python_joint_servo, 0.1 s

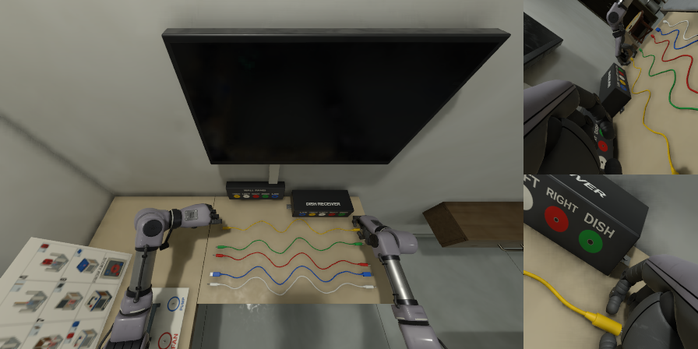R joints 1 29 88 34 -53 0, 487 -441 -3, -1 8 -100, 100 -1 -1, 10, tips 16 29 108, 22 64 109, 5 44 67, -12 41 60, -27 38 54. L joints 7 19 113 69 -85 -70, 477 189 143, 31 -27 -91, -8 95 -30, 10, tips 16 -29 108, 22 -64 109, 5 -43 74, -11 -40 66, -27 -38 59. Torso joints 466. Base. Head 0 55. Camera 232 0 809, 57 0 -82, 0 -100 0
right.servo_j([0.024, 0.501, 1.529, 0.590, -0.928, -0.008])
right.gripper.move(0.010)
right.move_thumb(0.016, 0.029, 0.108)
right.move_index(0.022, 0.064, 0.109)
right.move_middle(0.005, 0.044, 0.067)
right.move_ring(-0.012, 0.041, 0.060)
right.move_little(-0.027, 0.038, 0.054)
left.servo_j([0.127, 0.329, 1.971, 1.204, -1.479, -1.213])
left.gripper.move(0.010)
left.move_thumb(0.016, -0.029, 0.108)
left.move_index(0.022, -0.064, 0.109)
left.move_middle(0.005, -0.043, 0.074)
left.move_ring(-0.011, -0.040, 0.066)
left.move_little(-0.027, -0.038, 0.059)
torso.move(0.466)
base.move(0.000, 0.000, 0.000)
head.move(-0.001, 0.959)

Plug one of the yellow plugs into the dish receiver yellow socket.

right.move_index(0.022, 0.064, 0.110)
right.move_middle(0.005, 0.044, 0.073)
right.move_ring(-0.012, 0.041, 0.064)
right.move_little(-0.027, 0.037, 0.059)
left.move_middle(0.005, -0.043, 0.075)
left.move_little(-0.027, -0.038, 0.060)
